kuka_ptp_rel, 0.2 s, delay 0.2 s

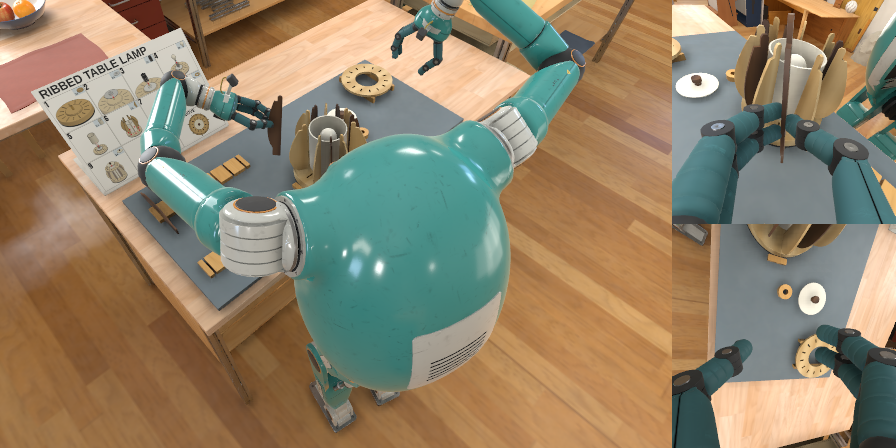R joints 45 80 -5 114 96 -98 11, 429 -334 296, 25 22 -94, 81 48 33, 59, tips 0 -39 146, 12 38 147, -12 37 147. L joints 75 34 -51 49 132 -94 5, 504 40 183, -47 -78 -42, -88 45 14, 0, tips 0 8 145, 12 -8 147, -12 -8 146. Torso joints 474. Base. Camera -346 323 953, 50 -30 -81, -48 -88 2

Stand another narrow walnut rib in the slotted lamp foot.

R: PTP_REL {A1 0.12, A2 -0.07, A3 -0.13, A4 -0.08, A5 -0.06, A6 -0.03, A7 -0.01}
R: GRIP(59.8)
L: PTP_REL {A1 -1.74, A2 -1.06, A3 -0.15, A4 2.29, A5 -1.02, A6 2.48, A7 -0.47}
